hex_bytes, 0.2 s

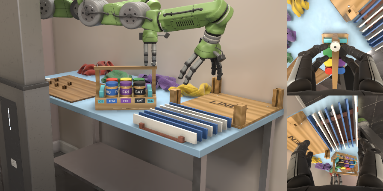R 210 309 1347, -16 94 31, -89 0 -46, 126, tips 18 -74 147, 18 74 147, -18 74 147, -18 -74 147. L 28 321 1707, 0 100 0, 1 0 -100, 37, tips 19 26 147, 18 -27 147, -18 -26 146, -18 26 147. Base. Camera 532, 0 27 96, 100 0 0

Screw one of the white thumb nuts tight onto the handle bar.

80080080080080080000080080080080080080080080080080080080081585A7FD7FC7FE309B5D800800800800800800800800800800800800800800800
